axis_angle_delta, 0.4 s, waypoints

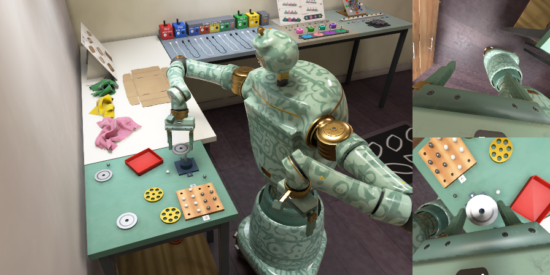R 437 -197 116, 18 26 -95, 82 -57 0, 71. L 313 319 136, -9 0 -100, 0 -100 0, 110. Base. Camera 843 780 924, -38 -71 -59, -87 50 -4

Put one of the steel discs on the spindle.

right position: -1.6 0.0 -1.5; rotation: 0.05 0.97 0.24 0.2; gripper: 6.1
left position: 0.0 0.0 0.0
base: 0.0 0.0 0.0
